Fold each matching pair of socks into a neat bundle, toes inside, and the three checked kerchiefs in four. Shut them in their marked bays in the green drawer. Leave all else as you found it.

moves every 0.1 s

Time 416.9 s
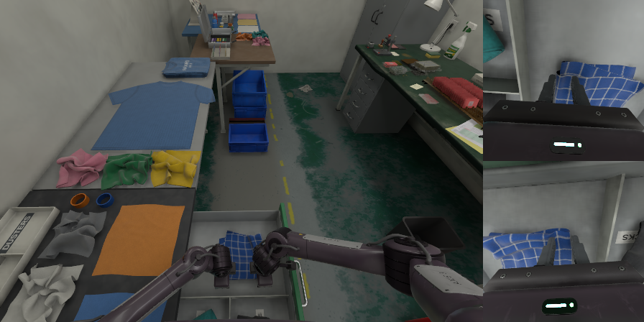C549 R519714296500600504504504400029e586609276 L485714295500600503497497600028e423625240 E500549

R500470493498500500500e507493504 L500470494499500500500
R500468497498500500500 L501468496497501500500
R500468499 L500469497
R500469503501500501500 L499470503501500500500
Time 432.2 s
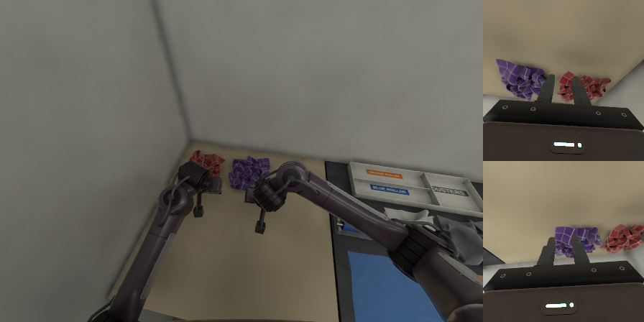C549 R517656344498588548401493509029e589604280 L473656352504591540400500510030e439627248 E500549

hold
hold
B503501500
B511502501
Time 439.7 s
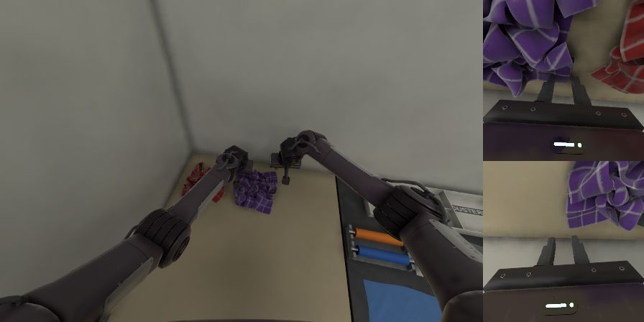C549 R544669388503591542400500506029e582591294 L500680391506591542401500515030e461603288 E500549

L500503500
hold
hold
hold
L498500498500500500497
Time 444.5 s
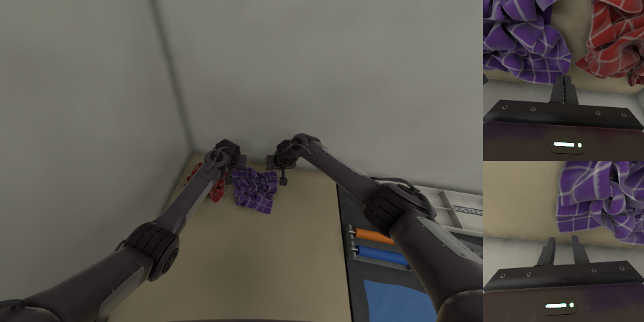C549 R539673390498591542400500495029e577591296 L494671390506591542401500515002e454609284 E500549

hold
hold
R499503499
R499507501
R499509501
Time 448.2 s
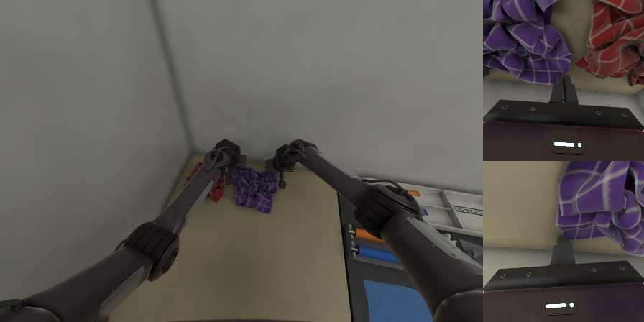C549 R539680391498591542400500495000e573592296 L494671390506591542401500515002e454609284 E500549

R499492499
R499496498
hold
hold
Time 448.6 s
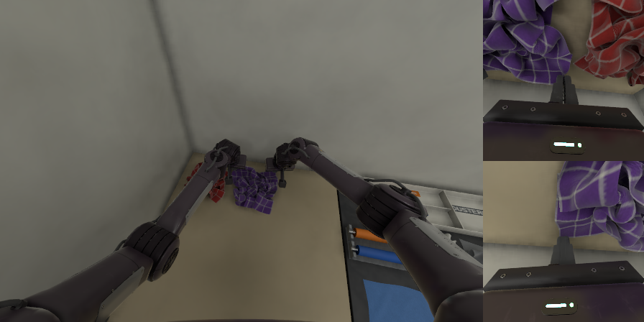C549 R539678391498590543400500496000e574592296 L494671390506591542401500515002e454609284 E500549

R498497494500500500532
R496495491
R497496493
hold
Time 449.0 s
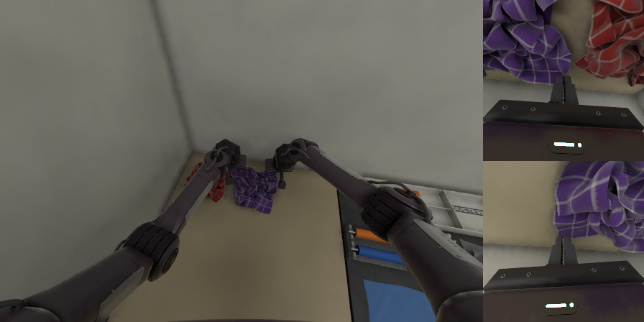C549 R538677389498590543400500496010e576593295 L494671390506591542401500515002e454609284 E500549

hold
hold
hold
hold
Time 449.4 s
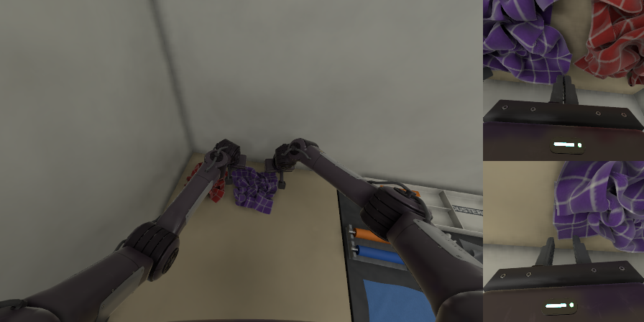C549 R538677389498591542400500496032e576593295 L494671390506591542401500515002e454609284 E500549

R500501500499501498500
R501505501498502497500
R500507500
R500508499
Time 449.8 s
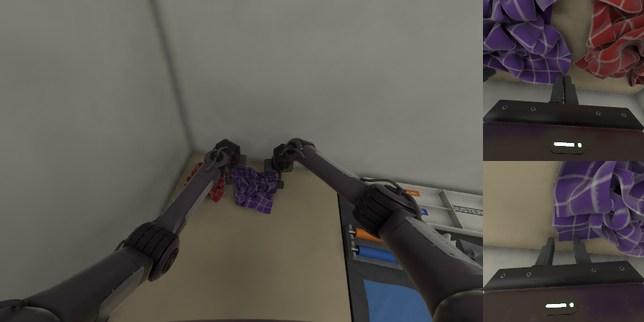C549 R538680390501591541400502497032e572592296 L494671390506591542401500515002e454609284 E500549

R500505498
hold
hold
hold
R500501497500500500497
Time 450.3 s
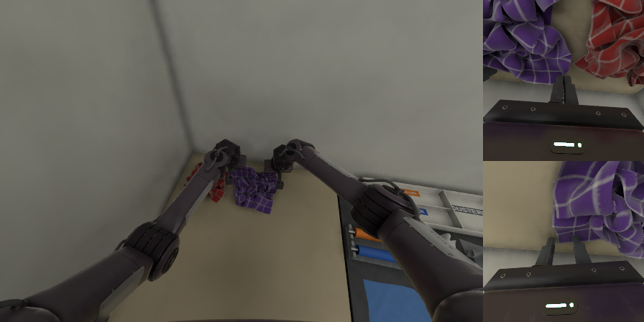C549 R538680391501591541400502497032e571593297 L494671390506591542401500515002e454609284 E500549

hold
hold
R501501498499500499497
hold
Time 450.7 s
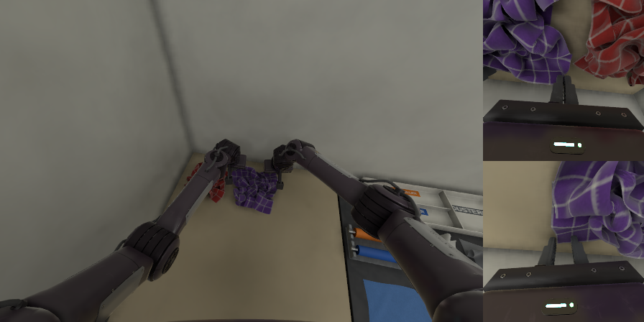C549 R538680391500591541400502497026e571593297 L494671390506591542401500515002e454609284 E500549

R501501497500500499497
hold
R501501498500500500497
hold
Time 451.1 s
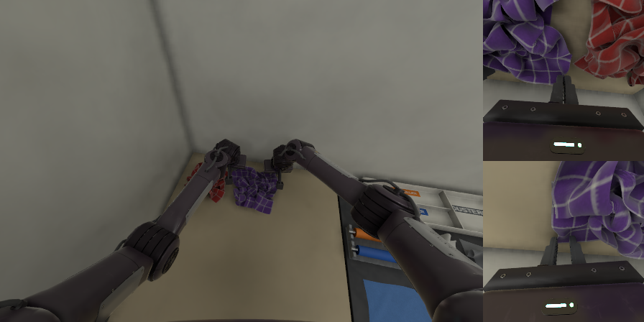C549 R538680390500591541400502497021e571593296 L494671390506591542401500515002e454609284 E500549

R501501497499500499497
hold
R501501498500500499497
hold
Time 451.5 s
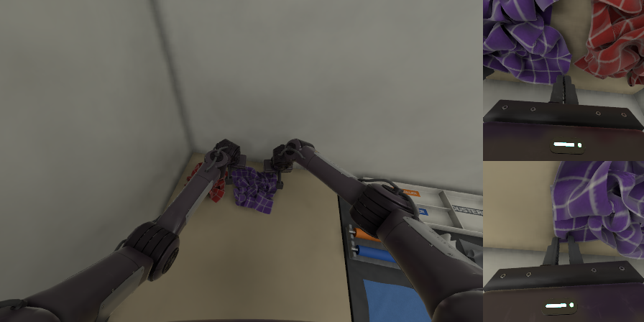C549 R537680390501591541400502497015e571593297 L494671390506591542401500515002e454609284 E500549

R502501497500500500497
hold
R501501498500500500497
hold
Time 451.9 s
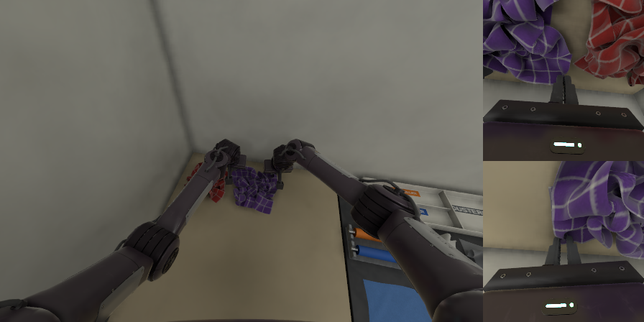C549 R538680391500591541400502497011e571593296 L494671390506591542401500515002e454609284 E500549

R501501497499500499497
hold
hold
R500502497500500500500
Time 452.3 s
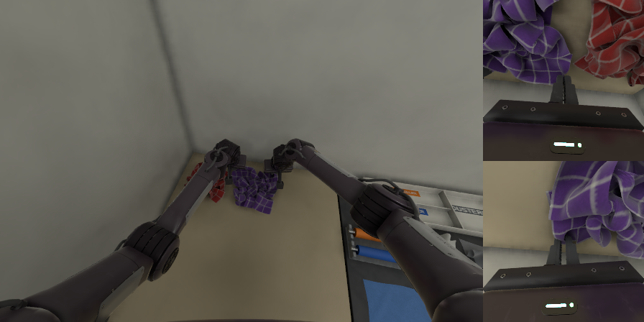C549 R538680391501591541400502497007e571593297 L494671390506591542401500515002e454609284 E500549

hold
hold
R500501497499500500497
hold
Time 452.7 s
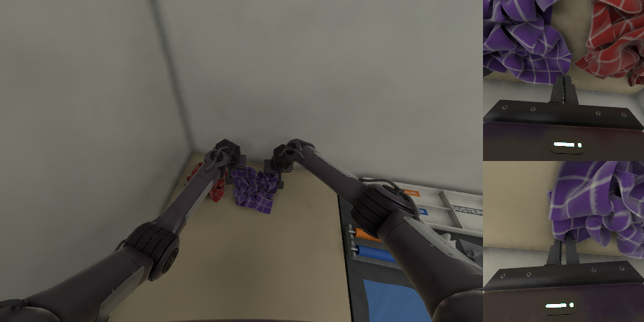C549 R538680391501591541400502498007e571593297 L494671390506591542401500515002e454609284 E500549

hold
R499501497
hold
hold
R501492494500500500497e505496502
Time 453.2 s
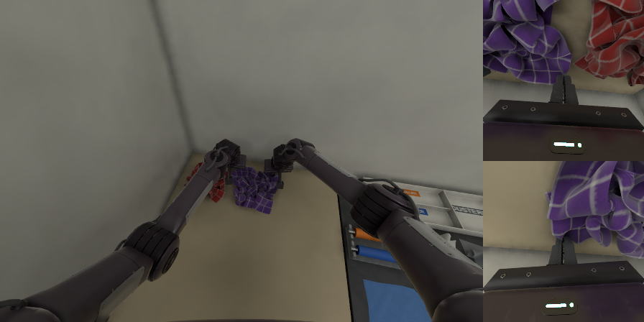C549 R538680391501591541400502498002e571593297 L494671390506591542401500515002e454609284 E500549

R503484491
R506483491501502500500
R507487490501505501504
R508490489500506501500
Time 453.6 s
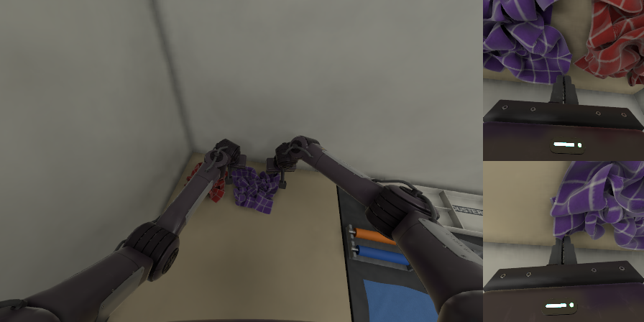C549 R540674387502591541400502501002e579592294 L494671390506591542401500515002e454609284 E500549

R509490489500506501500
R508490490501506501500
R508492490501506501500
R505495493
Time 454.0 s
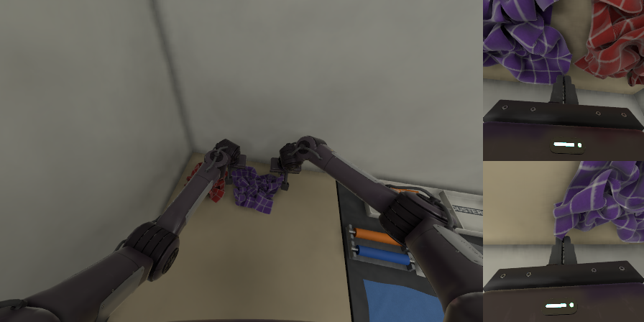C549 R544670383504591542401500510002e585593291 L494671390506591542401500515002e454609284 E500549

R501497497
hold
hold
hold
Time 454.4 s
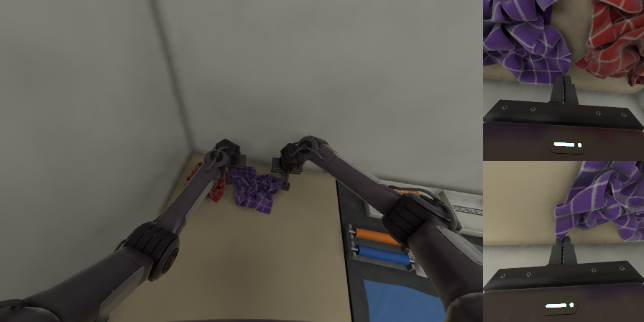C549 R544670382504591542401500511002e586593291 L494671390506591542401500515002e454609284 E500549

hold
R500497499 L499497498
R500492499e496492502 L499492498e501489504
R499484499e496484502 L499485499e501480504
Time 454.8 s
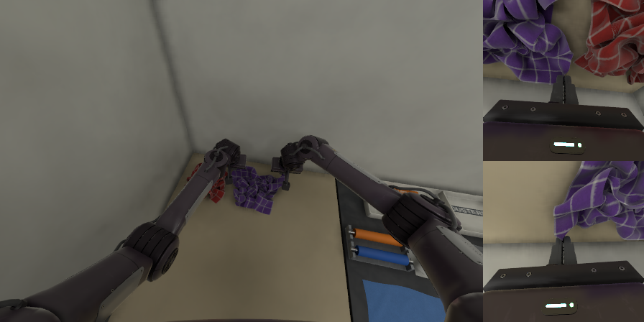C549 R545670382504591542401500511002e586594291 L494671390506591542401500515002e454610284 E500549

R499478498e497479502 L499478499e501476504
R499474498e498478502 L499474498e501477503
R500474498e497478502 L499474498e501477503
R499477499e496479502 L499477498e502476503
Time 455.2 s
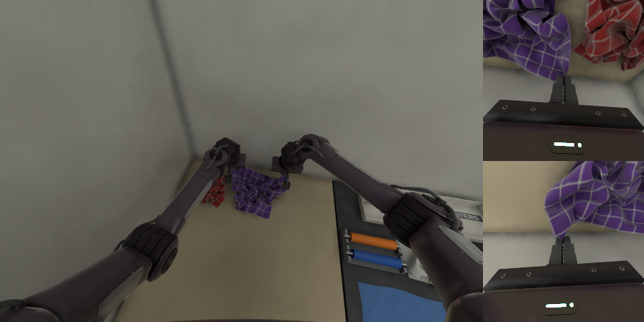C549 R545668382504591542401500511002e586594291 L494669390506591542401500515002e454610284 E500549

R499479499e496479502 L499479499e502476503
R499478499e496479502 L500479499e502476504
R500479499e496479502 L499479499e502476504
R499479498e496479502 L499478498e502476503
